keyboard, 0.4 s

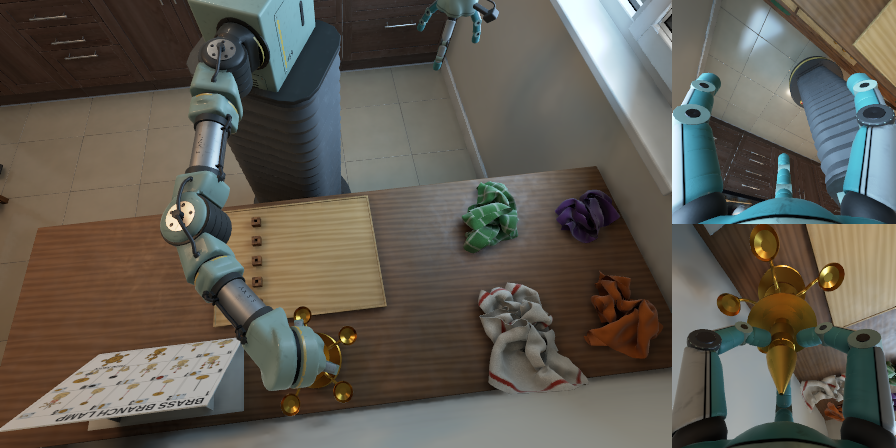R -78 720 12, -1 100 1, 76 0 65, 33, tips 0 -24 132, 21 12 132, -22 12 133. L 265 584 752, 0 100 0, -34 0 -94, 142, tips 0 82 147, 71 -41 147, -71 -41 147. Base. Camera 1010, -2 92 39, 100 2 0

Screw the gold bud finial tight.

R> a1 q47
